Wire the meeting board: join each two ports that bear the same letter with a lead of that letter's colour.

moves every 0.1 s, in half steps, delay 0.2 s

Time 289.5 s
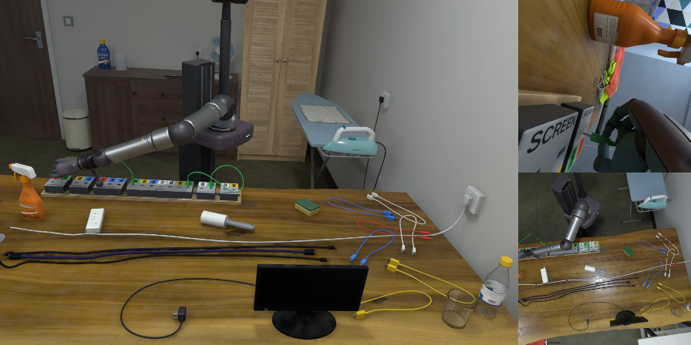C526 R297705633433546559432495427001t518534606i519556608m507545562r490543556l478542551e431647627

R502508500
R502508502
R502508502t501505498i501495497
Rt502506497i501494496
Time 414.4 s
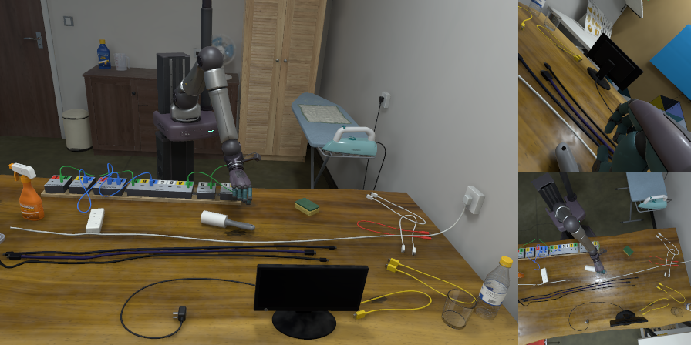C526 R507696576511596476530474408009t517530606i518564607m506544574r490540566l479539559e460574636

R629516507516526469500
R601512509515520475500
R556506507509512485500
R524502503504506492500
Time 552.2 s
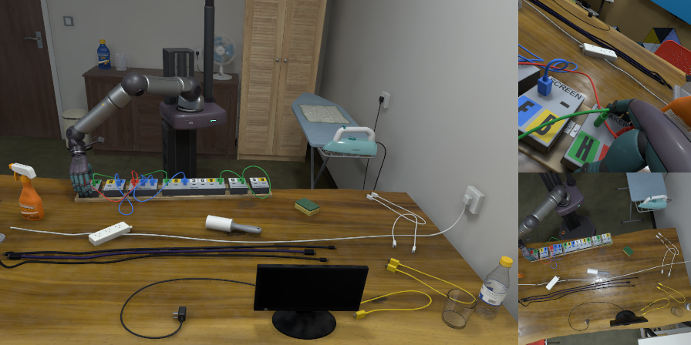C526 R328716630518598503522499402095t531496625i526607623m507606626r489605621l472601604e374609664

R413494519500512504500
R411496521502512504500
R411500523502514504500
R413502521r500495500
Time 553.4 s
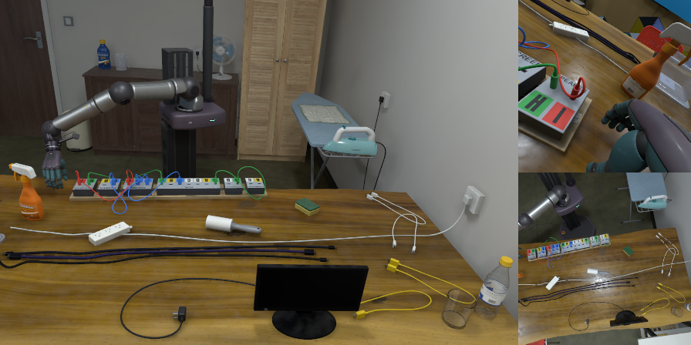C526 R298715635517598503514500401072t515504624i521591625m504591625r488592622l473594607e357622675

R502494502
R506482506
R511458509
R519420517
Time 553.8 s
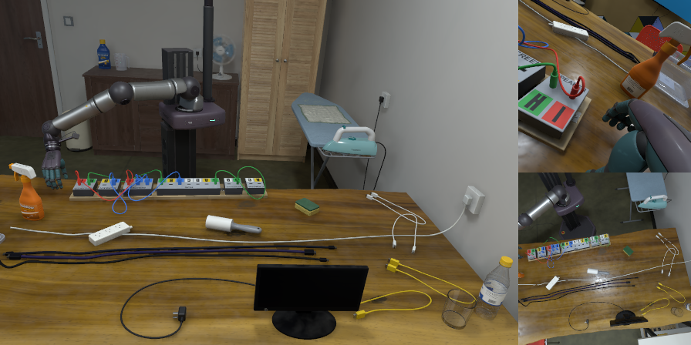C526 R298714635517598503514500401076t515501624i521592625m504592625r488593622l473593608e358622675

R525386521500498500500
R533360522500496500500
R537346516500492500500
R540340508498490502500
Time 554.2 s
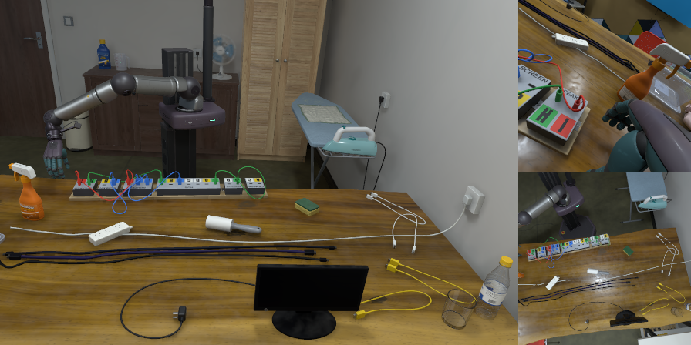C526 R302697638517599503514500401076t515501624i521592625m504592625r488593622l473593608e364607673

R548344493498486502500
R565358472498480504500
R583378449498472504500
R606410430496468506500
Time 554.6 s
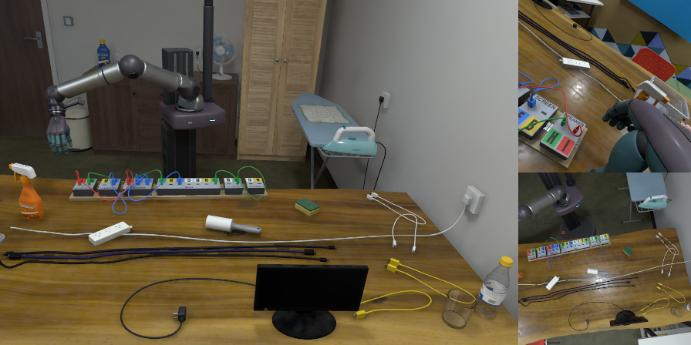C526 R310670637515599503522499402076t515501624i521592625m504592625r488593622l473593608e374588672

R622438419496466506500
R634466415496466506500
R637482411496466506500
R637498411496466508500
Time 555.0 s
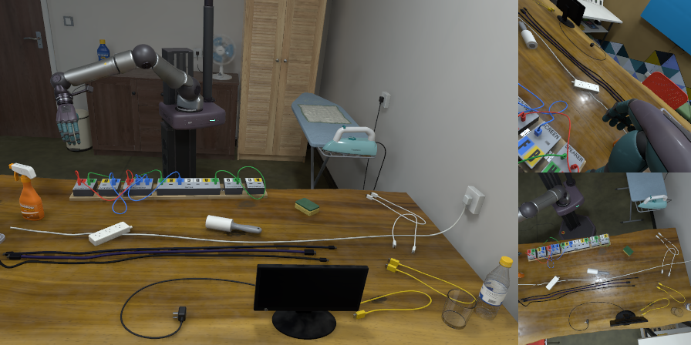C526 R330657624510599503541499409076t515501624i521592625m504592625r488593622l473593608e390579669

R635514411496466508500
R632534415494468508500
R620552423496470506500e553514477
R595560441496476504500e537522478
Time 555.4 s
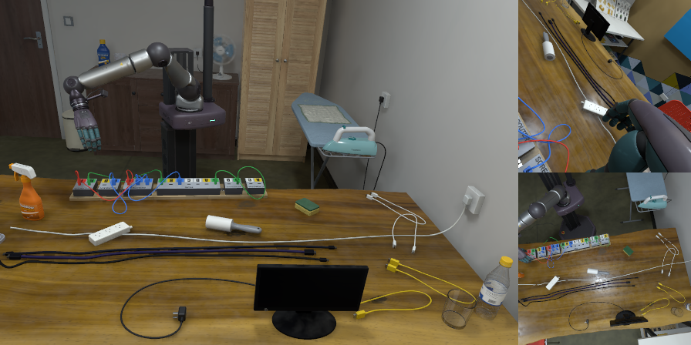C526 R354659607504600502559499419076t515501624i521592625m504592625r488593622l473593608e404577665

R566556460496482502500
R535536480
hold
hold
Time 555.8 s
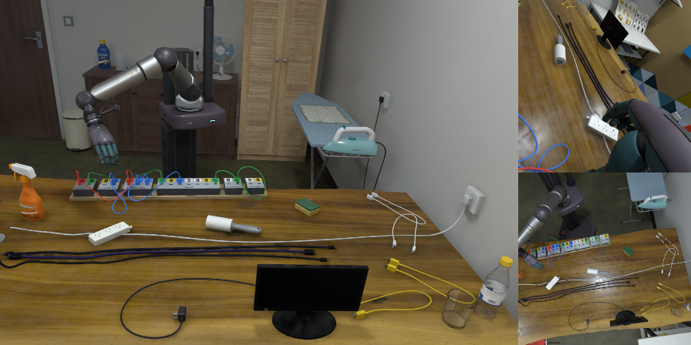C526 R367669598502600501569499427076t515501624i521592625m504592625r488593622l473593608e410581661

hold
hold
hold
R498500504
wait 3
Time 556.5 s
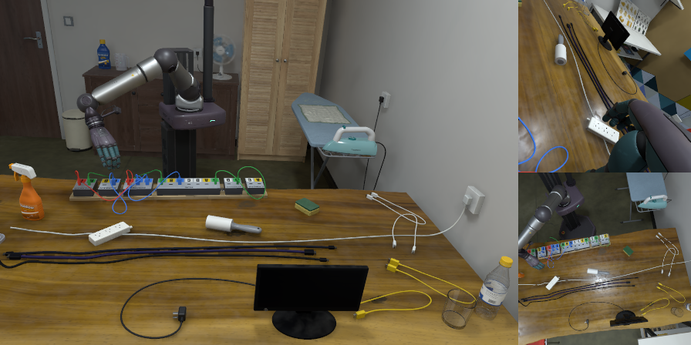C526 R367670598502600501569499427076t515501624i521592625m504592625r488593622l473593608e409581661

hold
B505497500
B516492500
B531485500
B543479500
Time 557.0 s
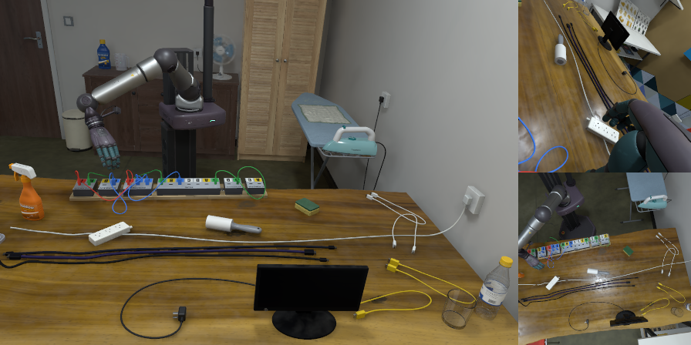C526 R367669596502600500569499427076t515501624i521592625m504592625r488593622l473593608e410581658

B550475500
R500500498 B552474500
B548476500
B540481500
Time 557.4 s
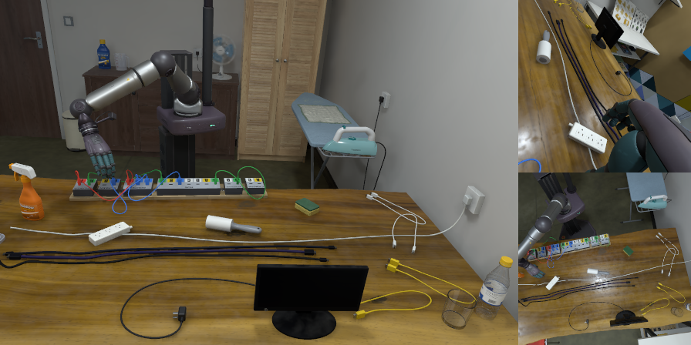C526 R369670573502600501569499427076t515501624i521592625m504592625r488593622l473593608e411581636

B527487500
B513494500
hold
hold
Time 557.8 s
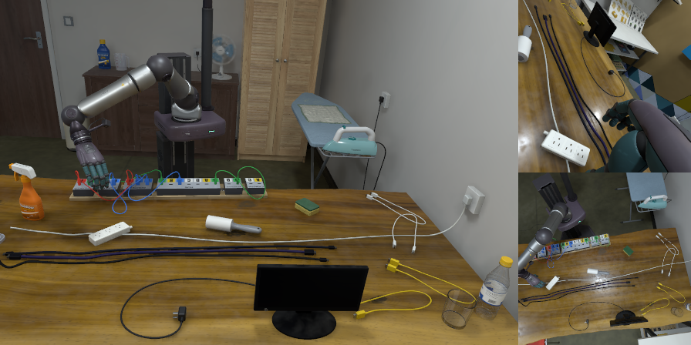C526 R370670559502600501569499427076t515501624i521592625m504592625r488593622l473593608e412581623

hold
hold
hold
hold
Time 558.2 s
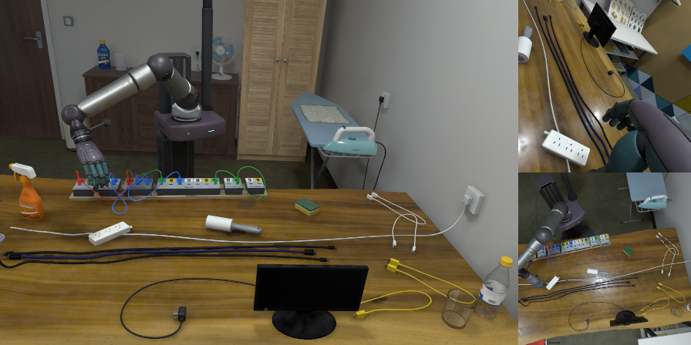C526 R370670560502600501569499427076t515501624i521592625m504592625r488593622l473593608e412581623

hold
R514546493500496502500
R527596485498492502500
R535638480498488502500
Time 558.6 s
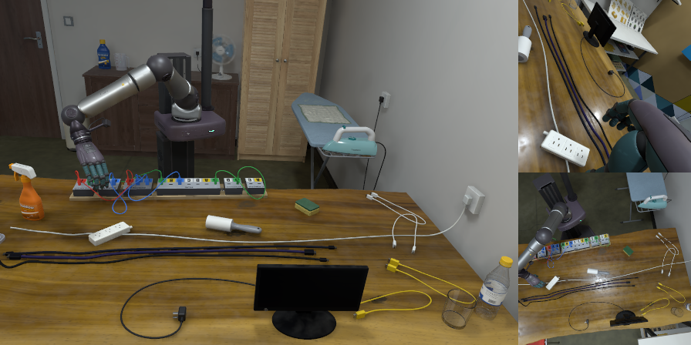C526 R370671560502600500569499428076t515501624i521592625m504592625r488593622l473593608e412582622

R529640484498490502500
R520626491498492502500
R512604495
R506564498
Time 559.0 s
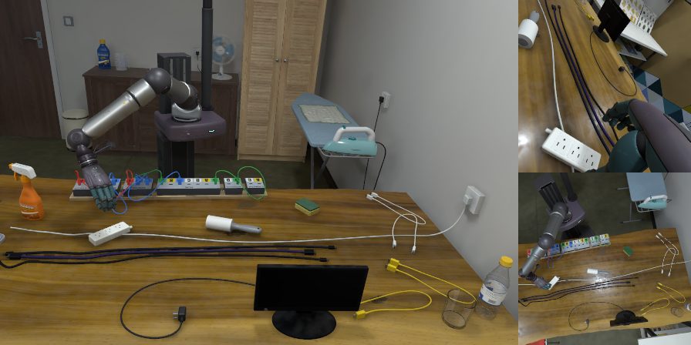C526 R376698556501600500574500433076t515501624i521592625m504592625r488593622l473593608e411595616

hold
R500504502
hold
hold
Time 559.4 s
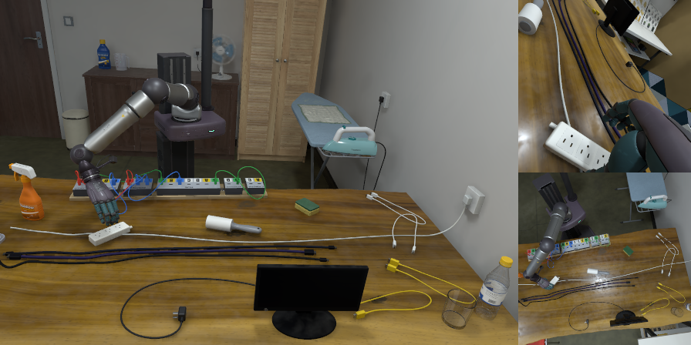C526 R376704555501600500574499433076t515501624i521592625m504592625r488593622l473593608e410601614

hold
Rt500499500i499502500m500494499r500498500
Rt500495500i497507500m500474491r500482497l500494502
Rt500490499i496511499m501459473r501457480l503468499
Rt500489499i495511499m502462458r502451456l507447478
Rt500492499m501477460r502467452l505455454
